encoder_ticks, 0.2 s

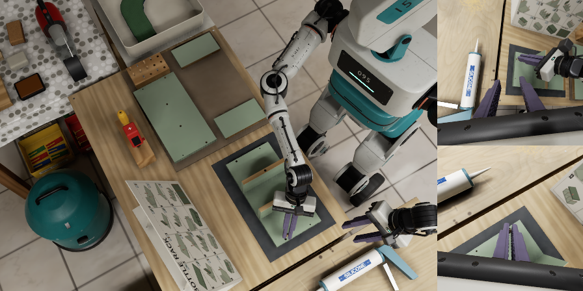R joints 84 -8 -92 57 70 -60 -148, 598 162 69, 39 30 -87, 61 -79 0, 6. L joints 82 72 -58 105 101 -84 -140, 490 301 243, 34 -37 -86, 3 -91 40, 44. Torso joints 327. Base. Camera 937 314 1628, -22 -32 -92, -75 66 -5
3003,1959,999,2698,2847,1370,370,6,2977,2869,1382,3247,3198,1094,456,44,327,0,0,2048

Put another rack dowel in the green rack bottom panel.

2989,1944,995,2664,2840,1389,356,0,2977,2870,1383,3247,3199,1094,456,44,327,0,0,2048
